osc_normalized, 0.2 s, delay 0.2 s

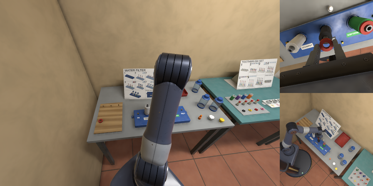R 311 -370 162, 0 1 -100, -54 -84 0, 35. Base. Camera 6 100 731, 58 -46 -67, -63 -78 0

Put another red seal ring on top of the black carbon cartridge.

[0.007, -0.005, -0.028, 0.000, 0.000, 0.000, 1.00, 0.000, 0.000, 0.000]
